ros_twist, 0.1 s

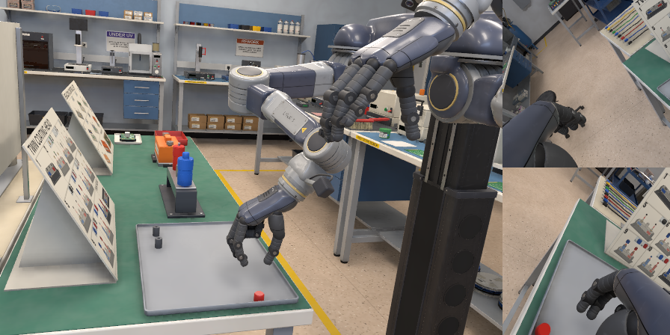R 411 138 937, 0 -1 -100, 98 -18 0, 29, tips 15 25 124, 24 68 125, 6 68 125, -10 40 66, -21 39 59. L 361 382 1226, 0 0 -100, -100 0 0, 96, tips 15 12 123, 21 -106 124, 4 -106 125, -13 -107 122, -28 -104 102. Base. Camera 664 867 1314, -29 -92 -26, -96 28 8

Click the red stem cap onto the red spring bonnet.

right_twist: {linear: {x: -0.007, y: 0.072, z: -0.072}, angular: {x: 0.01, y: 0.00, z: 0.05}}
right_gripper: {position: 0.029}
right_thumb: {thumb_x: 0.000, thumb_y: 0.000, thumb_z: 0.000}
right_index: {index_x: 0.000, index_y: 0.000, index_z: 0.000}
right_middle: {middle_x: 0.000, middle_y: 0.000, middle_z: 0.000}
right_ring: {ring_x: 0.000, ring_y: 0.000, ring_z: 0.000}
right_little: {little_x: 0.000, little_y: 0.000, little_z: 0.000}
left_twist: {linear: {x: -0.002, y: 0.003, z: -0.001}, angular: {x: 0.00, y: 0.00, z: 0.00}}
left_gripper: {position: 0.096}
left_thumb: {thumb_x: 0.000, thumb_y: 0.000, thumb_z: 0.000}
left_index: {index_x: 0.000, index_y: 0.000, index_z: 0.000}
left_middle: {middle_x: 0.000, middle_y: 0.000, middle_z: 0.000}
left_ring: {ring_x: 0.000, ring_y: 0.000, ring_z: 0.000}
left_little: {little_x: 0.000, little_y: 0.000, little_z: 0.000}
cmd_vel: {linear: {x: 0.000, y: 0.000}, angular: {z: 0.00}}
